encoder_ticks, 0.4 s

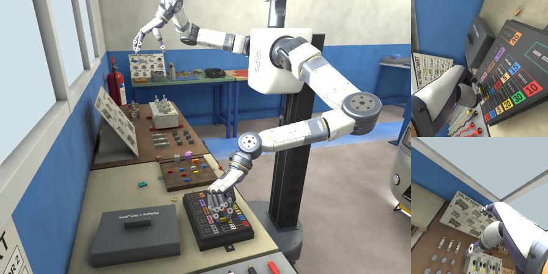R joints 100 24 -69 92 -115 99 -118, 594 -64 1262, 0 0 -100, 100 0 0, 96, tips 15 -12 123, 21 106 124, 4 106 125, -13 107 122, -28 104 102. L joints -28 64 5 106 13 -51 34, 419 571 854, -2 48 -88, -99 -11 -3, 3, tips 15 -37 123, 15 -63 125, 7 -45 63, -10 -43 56, -22 -42 51. Torso joints 763. Base. Camera 579 1133 1352, -17 -90 -39, -98 19 0
3181,2326,1259,3100,742,3172,700,96,15,-12,123,21,106,124,4,106,125,-13,107,122,-28,104,102,1726,2780,2106,3259,2193,1470,2430,3,15,-37,123,15,-63,125,7,-45,63,-10,-43,56,-22,-42,51,763,0,0,2048

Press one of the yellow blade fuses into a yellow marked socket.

3181,2324,1259,3098,742,3171,699,96,15,-12,123,21,106,124,4,106,125,-13,107,122,-28,104,102,1670,2697,2166,3274,2070,1534,2475,0,23,-71,104,25,-19,99,7,-45,63,-10,-43,55,-21,-42,51,763,0,0,2048
